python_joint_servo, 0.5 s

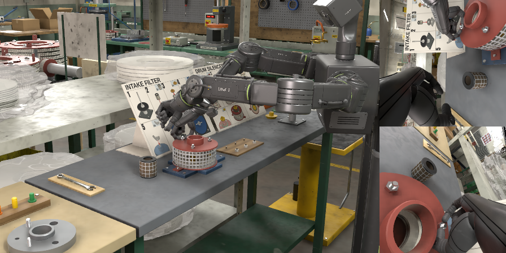R joints 101 5 -114 79 66 -58 64, 602 52 85, 6 -18 -98, 94 34 0, 6, tips 14 27 90, 15 53 91, 6 37 53, -8 34 48, -18 34 44. L joints 106 57 -106 93 88 -38 -37, 639 258 182, 52 25 -82, -42 91 0, 11, tips 15 -23 90, 15 -56 92, 6 -37 62, -8 -34 56, -18 -33 50. Torso joints 643. Base. Camera 388 1690 614, 11 -95 -28, -99 -12 1
right.servo_j([1.770, 0.088, -1.987, 1.381, 1.144, -1.011, 1.112])
right.gripper.move(0.006)
right.move_thumb(0.014, 0.027, 0.090)
right.move_index(0.015, 0.053, 0.091)
right.move_middle(0.006, 0.037, 0.053)
right.move_ring(-0.008, 0.034, 0.048)
right.move_little(-0.018, 0.034, 0.044)
left.servo_j([1.843, 0.988, -1.845, 1.629, 1.544, -0.668, -0.641])
left.gripper.move(0.011)
left.move_thumb(0.015, -0.023, 0.090)
left.move_index(0.015, -0.056, 0.092)
left.move_middle(0.006, -0.037, 0.062)
left.move_ring(-0.008, -0.034, 0.056)
left.move_little(-0.018, -0.033, 0.050)
torso.move(0.643)
base.move(0.000, 0.000, 0.000)

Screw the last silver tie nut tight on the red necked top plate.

right.servo_j([1.715, 0.224, -1.924, 1.374, 1.401, -0.691, 0.299])
right.gripper.move(0.009)
right.move_thumb(0.015, 0.024, 0.090)
right.move_index(0.015, 0.054, 0.091)
right.move_middle(0.006, 0.037, 0.061)
right.move_ring(-0.008, 0.033, 0.052)
right.move_little(-0.017, 0.033, 0.048)
left.servo_j([1.842, 0.987, -1.845, 1.630, 1.542, -0.666, -0.639])
left.move_index(0.014, -0.057, 0.091)
left.move_ring(-0.008, -0.034, 0.055)
